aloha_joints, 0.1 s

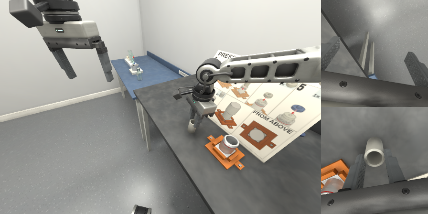R joints 109 24 -113 97 -74 73 -47, 441 -75 67, 0 0 -100, 91 41 1, 32. L joints 143 54 -117 104 123 -100 46, 379 260 267, 0 0 -100, 0 100 0, 110. Torso joints 334. Base. Camera 124 14 396, 75 12 -65, 16 -99 0
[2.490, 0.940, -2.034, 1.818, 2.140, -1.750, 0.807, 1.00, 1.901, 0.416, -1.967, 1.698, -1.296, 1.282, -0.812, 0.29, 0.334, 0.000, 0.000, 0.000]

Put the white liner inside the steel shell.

[2.491, 0.940, -2.033, 1.819, 2.140, -1.750, 0.808, 1.00, 1.926, 0.430, -1.951, 1.709, -1.277, 1.308, -0.816, 0.20, 0.334, 0.000, 0.000, 0.000]
